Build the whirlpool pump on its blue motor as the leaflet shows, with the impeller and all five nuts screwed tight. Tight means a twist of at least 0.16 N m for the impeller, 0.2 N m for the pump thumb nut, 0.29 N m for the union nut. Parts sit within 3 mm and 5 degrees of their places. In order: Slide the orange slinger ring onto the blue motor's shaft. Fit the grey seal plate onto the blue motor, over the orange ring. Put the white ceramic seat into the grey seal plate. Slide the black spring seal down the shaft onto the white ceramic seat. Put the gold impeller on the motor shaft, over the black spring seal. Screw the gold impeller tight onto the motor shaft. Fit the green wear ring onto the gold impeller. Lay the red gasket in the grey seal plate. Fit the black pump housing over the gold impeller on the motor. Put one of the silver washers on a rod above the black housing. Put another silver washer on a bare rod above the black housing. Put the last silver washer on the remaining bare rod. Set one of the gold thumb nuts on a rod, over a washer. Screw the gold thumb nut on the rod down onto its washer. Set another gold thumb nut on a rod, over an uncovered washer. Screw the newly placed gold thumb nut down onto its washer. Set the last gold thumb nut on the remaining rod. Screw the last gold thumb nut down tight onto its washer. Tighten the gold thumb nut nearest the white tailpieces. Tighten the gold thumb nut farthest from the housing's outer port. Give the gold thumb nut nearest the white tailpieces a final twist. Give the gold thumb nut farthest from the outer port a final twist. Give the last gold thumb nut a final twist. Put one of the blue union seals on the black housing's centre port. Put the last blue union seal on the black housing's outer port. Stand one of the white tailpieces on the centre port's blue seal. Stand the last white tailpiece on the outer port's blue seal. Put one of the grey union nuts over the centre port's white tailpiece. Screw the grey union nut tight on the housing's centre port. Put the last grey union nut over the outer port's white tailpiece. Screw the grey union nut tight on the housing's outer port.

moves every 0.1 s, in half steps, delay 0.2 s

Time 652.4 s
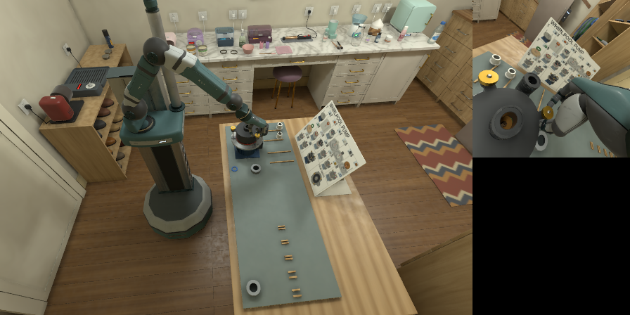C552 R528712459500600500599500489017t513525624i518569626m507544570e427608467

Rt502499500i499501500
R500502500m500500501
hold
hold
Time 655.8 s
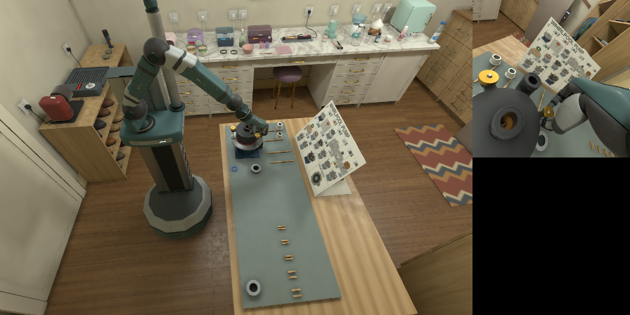C552 R528712459500600500599500489013t515528624i515567626m506545565e427608467

Rt487507500i512493500m500500502
Rt495509500i505492499m500500502
Rt504512499i497489498
Rt510514498i493486496
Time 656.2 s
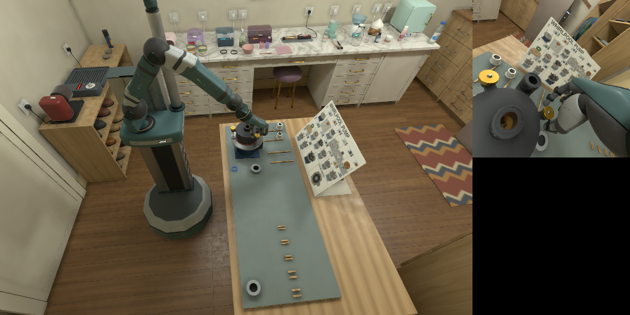C552 R528712459500600500599500489011t501529624i529564626m506545568e427608467

Rt513509499i494489497m500500501
R500500500
Ri494490497
Rt512510498i494490496
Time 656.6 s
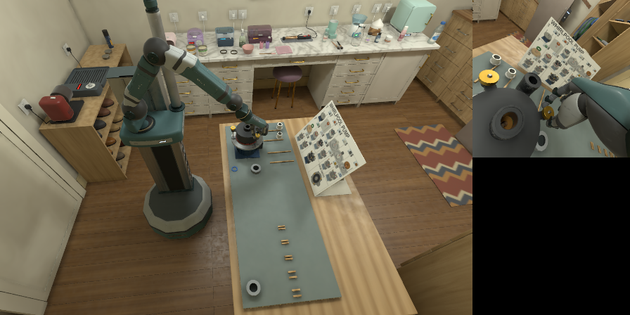C552 R528712459500600500599500489001t501536624i528559626m506545569e427608467

Rt512511497i493490496
Rt513512496i494490495
Rt513513495i494489495
Rt512514495
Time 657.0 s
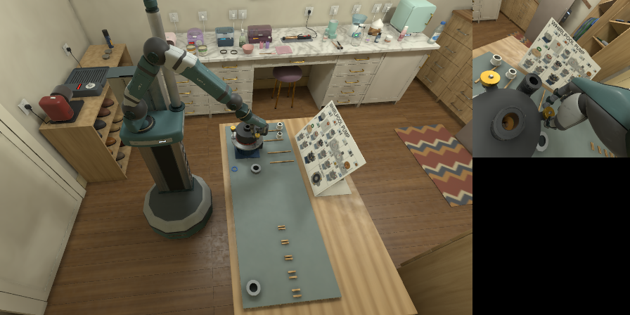C552 R528712460500600500599500489006t505532625i524560626m506545570e427608467

Ri497487496m500500501
Rt505500500i496502500
Rt505497500i497504500
Rt505495500i498505500
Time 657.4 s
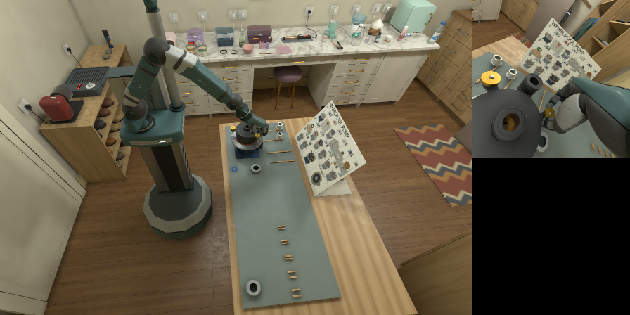C552 R528712460500600500599500489009t511530624i518563626m506545570e427608467

Rt500496500i502503500
Rt493498500i507501500
Rt487503500i512497500
Rt486507500i513494500
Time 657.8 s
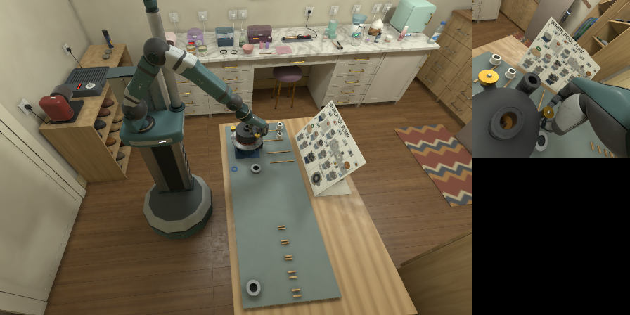C552 R528712459500600500599500489015t515526624i516568626m506545571e427608467

Rt491508500i508493500
Rt501510499i501490498
Rt509513499i495487497
Rt511514498i493486496
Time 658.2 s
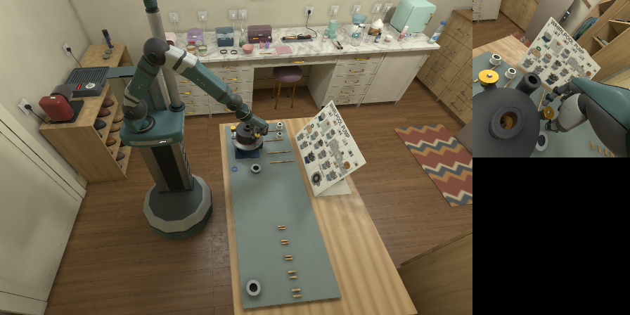C552 R528712459500600500599500489008t500531624i530563626m506545571e427608467

Rt512509499i494490497
hold
Ri495490496
Rt512509498i495490496
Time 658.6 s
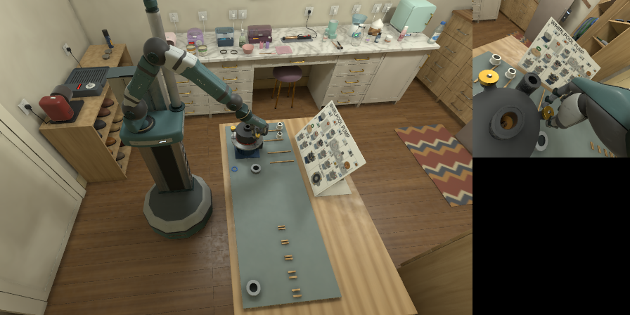C552 R528712459500600500599500489002t502535624i528559626m506545571e427608467

Ri495490496
Rt513510497i495490496
Rt514510497i495490496
hold
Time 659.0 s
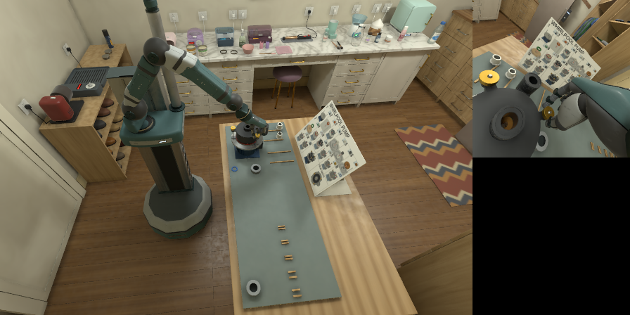C552 R528712460500600500599500489003t503534624i525560626m506545571e427608467

hold
Rt504497501i499503500
Rt503495501i501506500
Rt502495501
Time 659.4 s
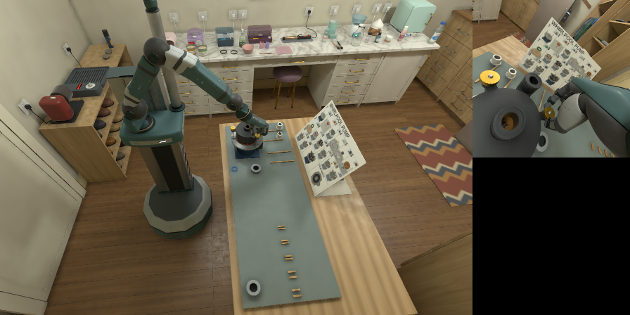C552 R528712460500600500599500489006t504532624i522562626m506545571e427608467

Rt498499500i504502500
Rt494502500i506498500
Rt492505500i507495500
Rt494506500i505494500
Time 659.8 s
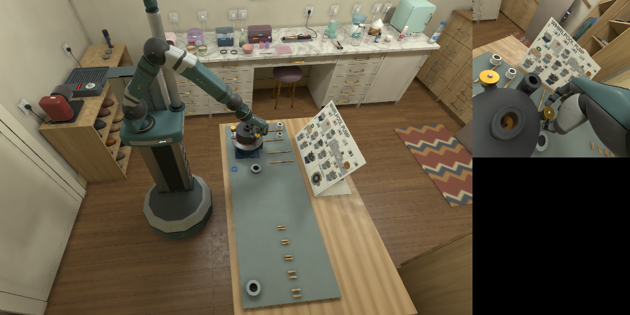C552 R528712459500600500599500489014t506527624i524567626m506545571e427608467

Rt500507500i500493499
Rt507511499i495489497
Rt512513498i493486496
Rt512509499i494490497
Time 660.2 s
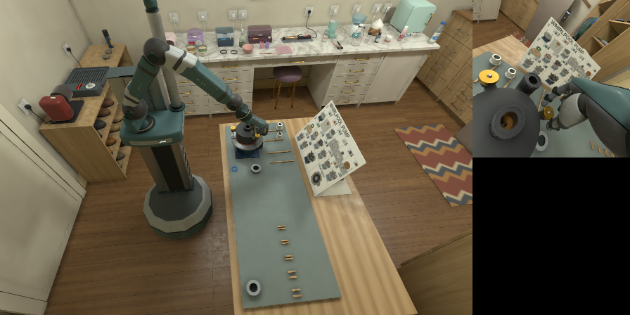C552 R528712459500600500599500489005t499533625i530561626m506545571e427608467

Rt512508499
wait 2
Ri496490496
Rt512509498
hold
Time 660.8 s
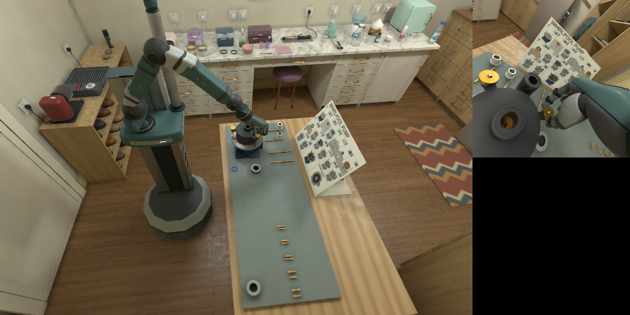C552 R528712460500600500599500489002t502535624i526559626m506545571e427608467

Rt513509498i496491496
hold
Rt502499500i499502500
Rt500497500i502504500
Rt499496500i503505500
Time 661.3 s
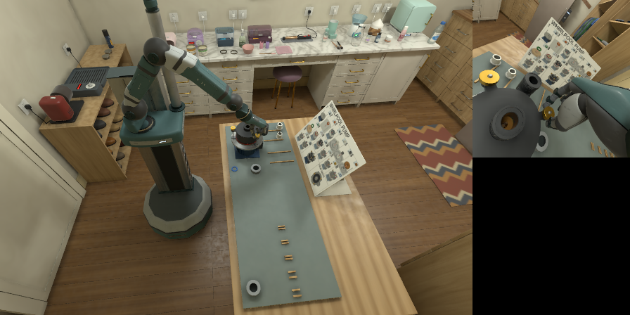C552 R528712460500600500599500489003t502534624i525560625m506545571e427608467

Ri503503500
Rt498500500i503500500
Rt497502500i503498500
Rt497503500i503497500
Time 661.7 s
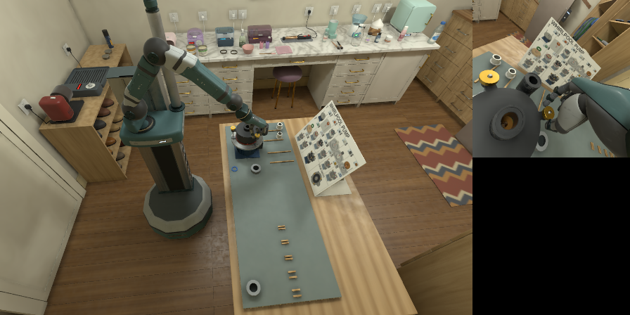C552 R528712460500600500599500489010t502530624i528565626m506545571e427608467

Rt500505501i501496500
Rt505508500i496491499
Rt510513499i493487497
Rt511513498i493487496
